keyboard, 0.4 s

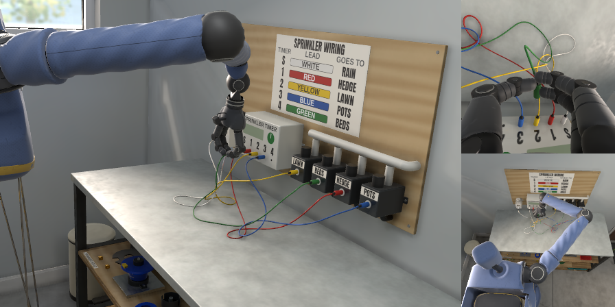R 17 493 1732, -8 98 17, -63 -18 75, 0, tips 0 -14 160, 15 3 160, -15 13 161. Base. Camera 1583, 2 27 96, 100 -6 0

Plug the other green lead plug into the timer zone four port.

> d55 f7 s23 i1 e9 j1 thumb 0 1 0
